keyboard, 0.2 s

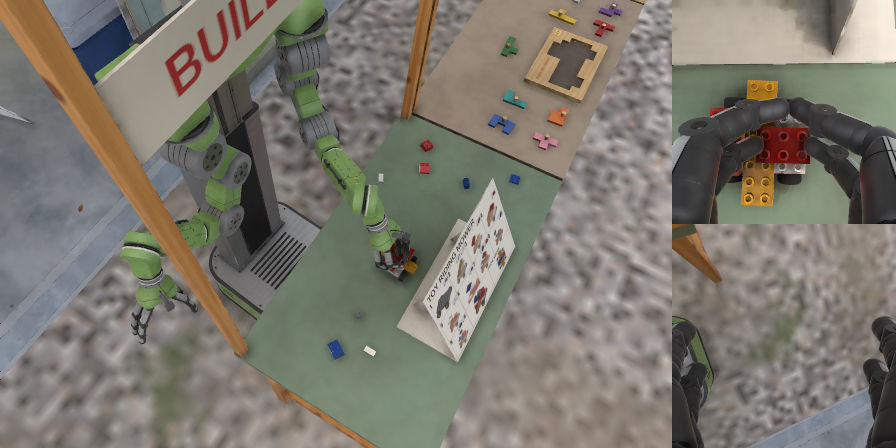R -447 1244 406, -1 94 -35, -73 -24 -63, 126, tips 18 -74 147, 18 74 147, -18 74 147, -18 -74 147. L 178 1301 601, 43 86 -28, -56 0 -83, 0, tips 18 10 142, 18 -4 141, -18 -24 147, -18 25 147. Base. Camera 1387, 0 87 48, 100 0 0

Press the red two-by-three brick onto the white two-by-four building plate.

L> d1 f3
